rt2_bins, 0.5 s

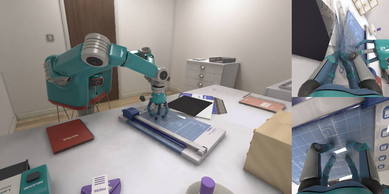R 562 -194 31, 0 1 -100, 7 100 1, 41, tips 0 -27 123, 27 0 123, 0 27 123, -26 0 123. L 572 -26 65, 53 -66 -53, 43 -33 84, 0, tips 0 5 123, 6 0 127, 0 -8 127, -6 0 124. Camera 656 -879 376, -21 92 -34, 97 23 1

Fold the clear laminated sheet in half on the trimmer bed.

0 128 128 128 128 128 128 203 128 131 126 123 128 126 128 124 126 132 128 127 121 123 133 171 86 85 255 128 129 129 128 128 128 128 128 128 128 128 128
